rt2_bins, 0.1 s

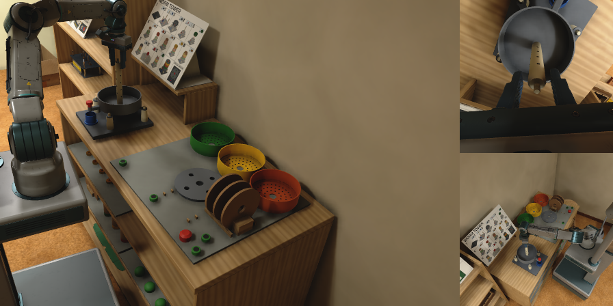R 433 433 263, 0 0 -100, -61 79 0, 38. Camera 21 -1099 942, 45 69 -57, 87 -48 11

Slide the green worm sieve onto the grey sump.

0 128 128 132 128 128 128 168
